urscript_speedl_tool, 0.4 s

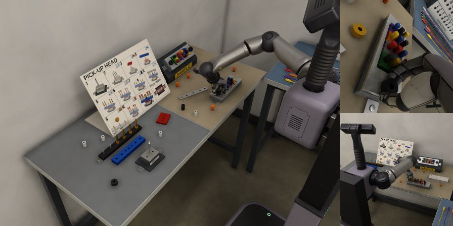R 243 939 1251, 0 100 0, 84 0 54, 19, tips 12 22 105, 20 54 105, 5 54 106, -9 34 55. Base. Camera 1833, 0 65 76, 100 0 0

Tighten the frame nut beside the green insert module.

speedl(in_tool([-0.002, 0.001, 0.000, 0.00, -0.01, 0.56]), a=5)
rq_move(246)
set_thumb([0.002, 0.017, -0.010])
set_index([-0.002, -0.014, -0.006])
set_middle([-0.001, -0.010, -0.005])
set_ring([0.000, 0.000, -0.006])
set_base([0.000, 0.000, 0.000])
